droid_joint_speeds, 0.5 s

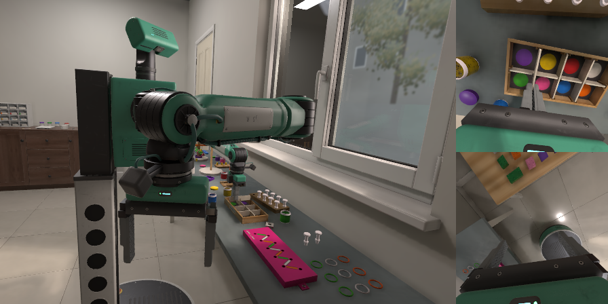R joints 93 34 87 118 88 90 137, 79 -683 263, 1 -1 -100, -95 32 -1, 110. L joints 65 27 -91 109 64 -85 84, 468 47 51, 1 0 -100, 2 -100 0, 2. Torso joints 655. Base. Camera 42 -1041 494, 32 93 -19, 95 -31 6

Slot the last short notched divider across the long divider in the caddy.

[0.00, 0.00, 0.00, 0.00, 0.00, 0.00, 0.00, 0.00, -0.02, 0.00, -0.01, -0.02, -0.02, 0.02, -0.01, 1.00, 0.000, 0.000, 0.000, 0.000]
